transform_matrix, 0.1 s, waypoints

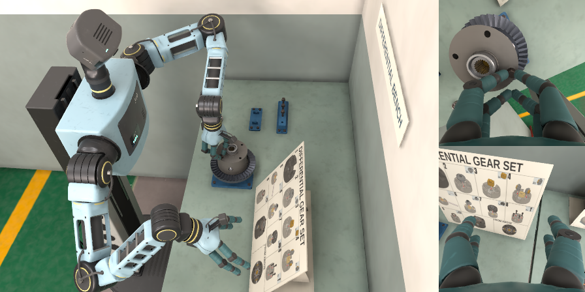R 468 -340 260, 69 19 -70, 27 -96 0, 112, tips 18 -66 131, 19 65 131, -19 65 132, -19 -66 131. L 343 68 137, 0 -1 -100, -50 -87 0, 7, tips 18 11 131, 19 -13 131, -19 -6 129, -19 6 129. Base. Camera 576 -836 1223, -16 64 -75, 99 14 -8
right matrix: 0.676 0.266 0.687 0.468 0.186 -0.964 0.189 -0.340 0.713 0.000 -0.701 0.260; gripper: 0.112; thumb: 0.018 -0.066 0.131; index: 0.019 0.065 0.131; middle: -0.019 0.065 0.132; ring: -0.019 -0.066 0.131
left matrix: 0.868 -0.497 0.001 0.343 -0.497 -0.868 -0.005 0.068 0.003 0.004 -1.000 0.137; gripper: 0.007; thumb: 0.018 0.011 0.131; index: 0.019 -0.013 0.131; middle: -0.019 -0.006 0.129; ring: -0.019 0.006 0.129
base: 0.000 0.000 0.000

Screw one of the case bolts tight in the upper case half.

right matrix: 0.677 0.265 0.687 0.469 0.187 -0.964 0.188 -0.340 0.712 0.001 -0.702 0.260; gripper: 0.111; middle: -0.019 0.064 0.132; ring: -0.019 -0.065 0.131
left matrix: 0.402 -0.916 -0.004 0.353 -0.916 -0.402 -0.004 0.077 0.002 0.005 -1.000 0.136; gripper: 0.000; thumb: 0.018 0.001 0.128; index: 0.019 0.002 0.125; middle: -0.019 0.001 0.125; ring: -0.019 -0.001 0.125
